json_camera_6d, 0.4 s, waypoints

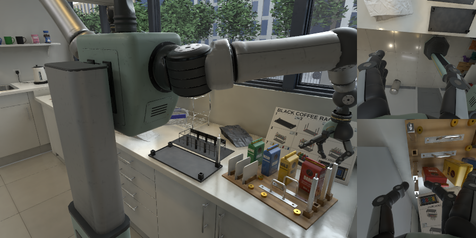R 577 144 850, 2 94 35, -58 -27 77, 32, tips 0 -26 145, 23 102 130, 0 24 147, -23 102 130. L -307 -305 1175, 2 94 34, 72 23 -66, 126, tips 0 76 145, 23 -74 147, 0 -74 147, -23 -74 147. Base. Camera 661, -2 -94 -34
{"right": {"position": [0.577, 0.144, 0.850], "rotation": [-0.815, 0.217, -0.537, -0.579, -0.274, 0.768], "gripper": 0.032, "thumb": [0.000, -0.026, 0.145], "index": [0.023, 0.102, 0.130], "middle": [0.000, 0.024, 0.147], "ring": [-0.023, 0.102, 0.130]}, "left": {"position": [-0.307, -0.305, 1.175], "rotation": [0.698, -0.255, 0.669, 0.716, 0.226, -0.661], "gripper": 0.126, "thumb": [0.000, 0.076, 0.145], "index": [0.023, -0.074, 0.147], "middle": [0.000, -0.074, 0.147], "ring": [-0.023, -0.074, 0.147]}, "base": [0.000, 0.000, 0.000]}

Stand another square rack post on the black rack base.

{"right": {"position": [0.580, 0.199, 0.870], "rotation": [-0.815, 0.218, -0.537, -0.579, -0.274, 0.768], "gripper": 0.032, "thumb": [0.000, -0.025, 0.146], "index": [0.023, 0.102, 0.130], "middle": [0.000, 0.024, 0.147], "ring": [-0.023, 0.102, 0.130]}, "left": {"position": [-0.307, -0.305, 1.175], "rotation": [0.698, -0.256, 0.669, 0.716, 0.226, -0.661], "gripper": 0.126, "thumb": [0.000, 0.076, 0.145], "index": [0.023, -0.074, 0.147], "middle": [0.000, -0.074, 0.147], "ring": [-0.023, -0.074, 0.147]}, "base": [0.000, 0.000, 0.000]}
